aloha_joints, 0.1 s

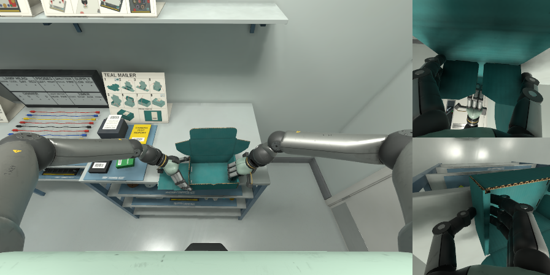R joints 70 43 -108 98 -41 -11 45, 482 -139 895, 9 31 -94, -7 95 31, 18, tips 0 -17 143, 23 20 146, 0 19 146, -23 18 146. L joints 67 37 -117 79 -17 25 -47, 495 82 880, -5 -71 -70, 100 -5 -1, 126, tips 0 83 141, 23 -69 146, 0 -78 144, -23 -86 139. Torso joints 920. Base. Head 0 52. Camera 131 0 1639, 61 0 -79, 0 -100 0
[1.172, 0.648, -2.045, 1.379, -0.299, 0.433, -0.815, 1.00, 0.000, 0.083, 0.141, 0.023, -0.069, 0.146, 0.000, -0.078, 0.144, -0.023, -0.086, 0.139, 1.219, 0.744, -1.889, 1.708, -0.723, -0.198, 0.782, 0.14, 0.000, -0.017, 0.143, 0.023, 0.020, 0.146, 0.000, 0.019, 0.146, -0.023, 0.018, 0.146, 0.920, 0.000, 0.000, 0.000, 0.000, 0.908]

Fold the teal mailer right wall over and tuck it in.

[1.170, 0.649, -2.045, 1.378, -0.296, 0.431, -0.817, 1.00, 0.000, 0.082, 0.141, 0.023, -0.067, 0.147, 0.000, -0.076, 0.146, -0.023, -0.085, 0.140, 1.209, 0.767, -1.884, 1.711, -0.691, -0.175, 0.757, 0.02, 0.000, -0.008, 0.141, 0.023, 0.012, 0.144, 0.000, 0.010, 0.144, -0.023, 0.010, 0.144, 0.920, 0.000, 0.000, 0.000, 0.000, 0.908]
